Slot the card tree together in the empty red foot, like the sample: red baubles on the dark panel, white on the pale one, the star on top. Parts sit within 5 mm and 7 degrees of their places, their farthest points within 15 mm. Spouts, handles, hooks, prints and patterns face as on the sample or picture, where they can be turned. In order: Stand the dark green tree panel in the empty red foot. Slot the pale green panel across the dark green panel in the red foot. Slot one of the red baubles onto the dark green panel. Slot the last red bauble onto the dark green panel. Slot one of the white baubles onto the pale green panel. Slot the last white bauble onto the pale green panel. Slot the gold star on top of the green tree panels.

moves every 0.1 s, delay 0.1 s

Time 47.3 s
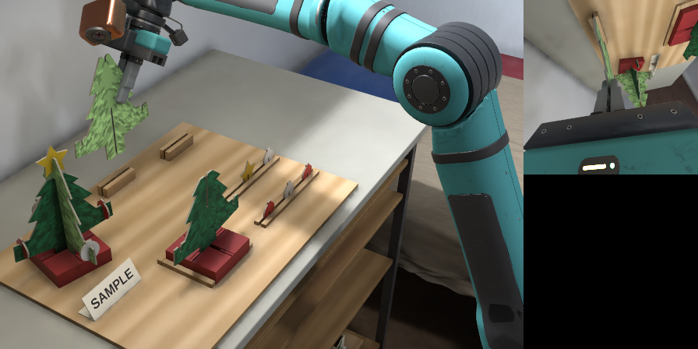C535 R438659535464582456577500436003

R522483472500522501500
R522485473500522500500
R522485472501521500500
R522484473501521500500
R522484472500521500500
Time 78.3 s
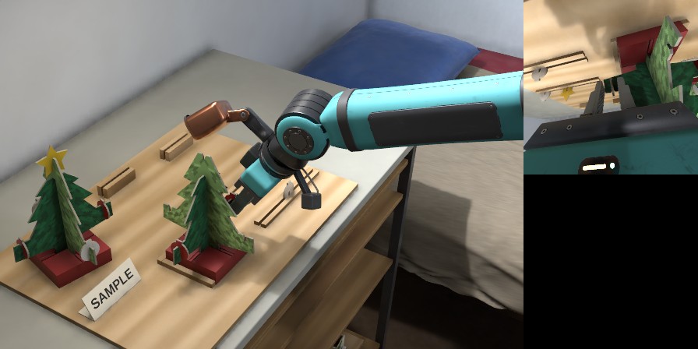C535 R491690501456585528447500415024

R517471499500494500500
R518473509500488500500
R514483521500482501500
R510493528500480501500
R506501532500478500500
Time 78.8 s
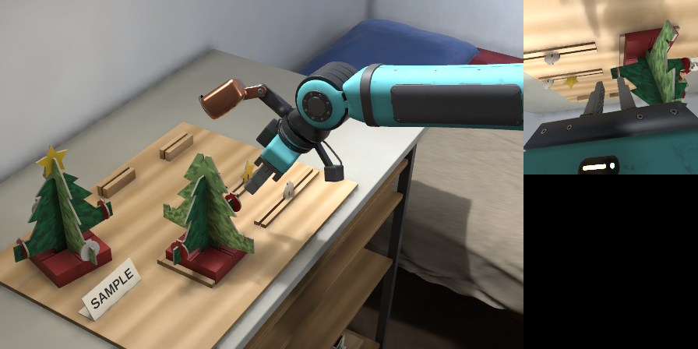C535 R498681506451585520463500407024

R506503532500478500500
R506503532500478500500
R507502532500478501500
R507503533500478500500
R507503533500478500500
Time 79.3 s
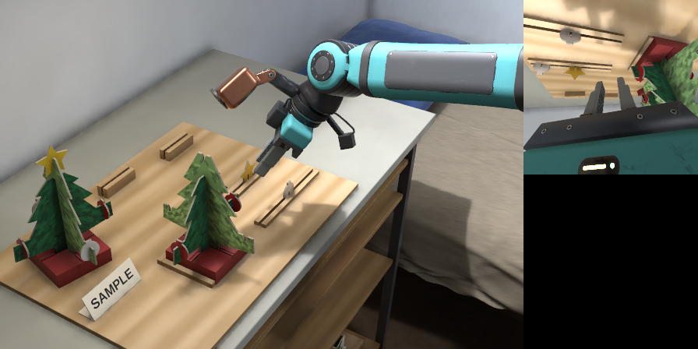C535 R500683520446584502496500400024

R507503533500478500500
R507502532500478500500
R508502532500478500500
R508503532500478500500
R508503532500478500500
